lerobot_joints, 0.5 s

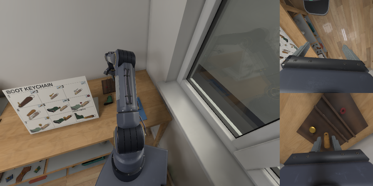R joints 66 42 14 59 -23 64 51, 337 -695 44, 0 0 -100, 99 -17 0, 34. L joints -18 10 6 66 -21 112 17, 392 212 452, 0 0 -100, 0 100 0, 110. Torso joints 511. Base. Head -77 51. Camera -11 -76 699, 14 -62 -77, -98 -22 0
{"right_j1.pos": 65.8, "right_j2.pos": 42.2, "right_j3.pos": 14.2, "right_j4.pos": 59.2, "right_j5.pos": -22.6, "right_j6.pos": 63.8, "right_j7.pos": 50.5, "right_grip.pos": 31, "left_j1.pos": -17.6, "left_j2.pos": 9.5, "left_j3.pos": 6.3, "left_j4.pos": 65.9, "left_j5.pos": -20.8, "left_j6.pos": 111.7, "left_j7.pos": 17.3, "left_grip.pos": 100, "t1.pos": 510.5, "forward.pos": 0.0, "left.pos": 0.0, "turn_left.pos": 0.0, "pan.pos": -77.4, "tilt.pos": 50.7}

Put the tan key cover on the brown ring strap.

{"right_j1.pos": 65.8, "right_j2.pos": 44.5, "right_j3.pos": 13.2, "right_j4.pos": 59.6, "right_j5.pos": -22.9, "right_j6.pos": 60.7, "right_j7.pos": 51.3, "right_grip.pos": 31, "left_j1.pos": -17.6, "left_j2.pos": 9.5, "left_j3.pos": 6.3, "left_j4.pos": 65.9, "left_j5.pos": -20.8, "left_j6.pos": 111.7, "left_j7.pos": 17.3, "left_grip.pos": 100, "t1.pos": 510.5, "forward.pos": 0.0, "left.pos": -0.1, "turn_left.pos": 0.0, "pan.pos": -77.3, "tilt.pos": 50.6}
